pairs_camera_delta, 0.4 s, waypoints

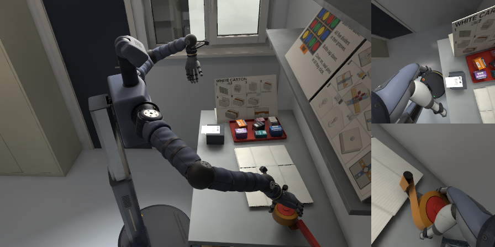R 430 377 1181, 7 81 58, 100 -7 -3, 96, tips 16 -11 123, 22 113 121, 4 108 125, -12 105 121, -28 99 105. L 78 -276 1633, 30 95 -9, 22 -16 -96, 96, tips 15 12 123, 21 -106 124, 4 -106 125, -13 -107 122, -28 -104 102. Base. Camera 1095, -8 -82 -57

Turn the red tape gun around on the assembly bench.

R: position x=+16 y=-4 z=+0 rotation rx=+1.7 ry=+20.4 rz=+14.3 grip=-4 thumb thumb_x=-6 thumb_y=+28 thumb_z=+1 index index_x=-2 index_y=-34 index_z=+8 middle middle_x=+1 middle_y=-23 middle_z=+0 ring ring_x=+1 ring_y=-8 ring_z=+2 little little_x=+0 little_y=+1 little_z=+0 | L: position x=+0 y=+0 z=+0 rotation rx=+0.0 ry=+0.1 rz=+0.1 thumb thumb_x=+0 thumb_y=+0 thumb_z=+0
